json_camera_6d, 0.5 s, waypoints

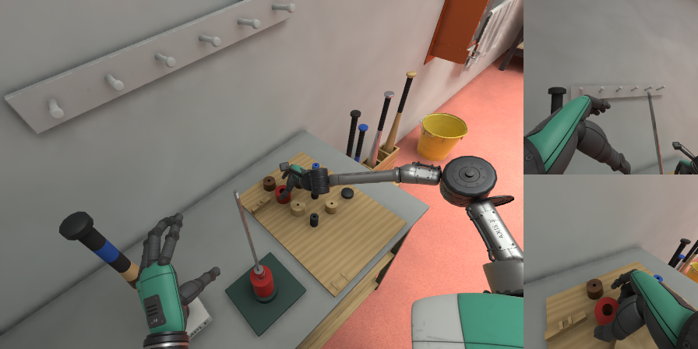R 75 41 976, -45 54 71, 14 -74 66, 52, tips 15 1 125, 15 93 126, 6 44 75, -10 40 66, -21 39 60. L -114 125 480, 26 -38 89, 54 82 20, 96, tips 15 12 123, 21 -106 124, 4 -106 125, -13 -107 122, -28 -104 102. Base. Camera 839, -11 -66 -75
{"right": {"position": [0.075, 0.041, 0.976], "rotation": [-0.883, -0.395, -0.254, 0.142, -0.741, 0.657], "gripper": 0.052, "thumb": [0.015, 0.001, 0.125], "index": [0.015, 0.093, 0.126], "middle": [0.006, 0.044, 0.075], "ring": [-0.010, 0.040, 0.066], "little": [-0.021, 0.039, 0.060]}, "left": {"position": [-0.114, 0.125, 0.480], "rotation": [0.804, -0.425, -0.417, 0.537, 0.819, 0.200], "gripper": 0.096, "thumb": [0.015, 0.012, 0.123], "index": [0.021, -0.106, 0.124], "middle": [0.004, -0.106, 0.125], "ring": [-0.013, -0.107, 0.122], "little": [-0.028, -0.104, 0.102]}, "base": [0.000, 0.000, 0.000]}

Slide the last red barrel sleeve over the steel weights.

{"right": {"position": [0.080, 0.064, 0.999], "rotation": [-0.883, -0.394, -0.254, 0.142, -0.741, 0.656], "gripper": 0.042, "thumb": [0.015, 0.008, 0.125], "index": [0.015, 0.086, 0.126], "middle": [0.006, 0.044, 0.075], "ring": [-0.010, 0.040, 0.067], "little": [-0.021, 0.039, 0.059]}, "left": {"position": [-0.114, 0.125, 0.480], "rotation": [0.804, -0.425, -0.417, 0.537, 0.819, 0.200], "gripper": 0.096, "thumb": [0.015, 0.012, 0.123], "index": [0.021, -0.106, 0.124], "middle": [0.004, -0.106, 0.125], "ring": [-0.013, -0.107, 0.122], "little": [-0.028, -0.104, 0.102]}, "base": [0.000, 0.000, 0.000]}
